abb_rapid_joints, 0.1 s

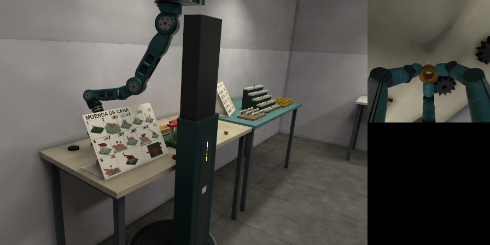R joints -23 21 60 15 -113 25, 410 163 59, 9 1 -100, 100 -1 9, 22, tips 0 -20 151, 17 10 150, -16 9 151. Torso joints 839. Base. Camera -724 1144 576, 50 -83 -27, -85 -53 4
MoveAbsJ [-22.8,21.4,60.2,14.8,-113.1,25.1], vmax, fine, tool0;
g_MoveTo 22.2;
Set_thumb [0.0,-20.0,151.0];
Set_index [16.8,9.7,150.4];
Set_middle [-16.3,9.4,150.5];
Set_torso [838.6];
Set_base [0.0,0.0,0.0];

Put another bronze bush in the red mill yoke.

MoveAbsJ [-16.3,20.3,63.8,8.7,-113.6,15.3], vmax, fine, tool0;
g_MoveTo 7.8;
Set_thumb [0.0,8.1,134.3];
Set_index [-16.9,-9.5,125.0];
Set_middle [17.5,-9.9,124.1];
